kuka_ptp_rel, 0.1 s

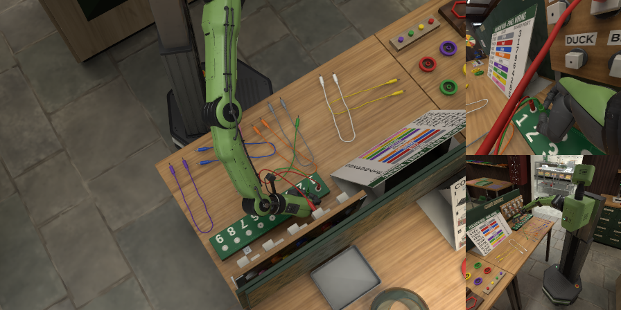R joints -38 68 37 57 120, 247 -660 869, 40 53 -75, 81 -59 2, 1, tips 18 35 107, 19 57 108, 7 45 63, -10 43 56. Torso joints 743. Base. Camera 41 -1139 2512, -1 36 -93, 99 -13 -6

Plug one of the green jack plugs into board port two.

PTP_REL {A1 0.20, A2 -0.25, A3 -0.15, A4 -0.29, A5 0.07}
GRIP(0.0)
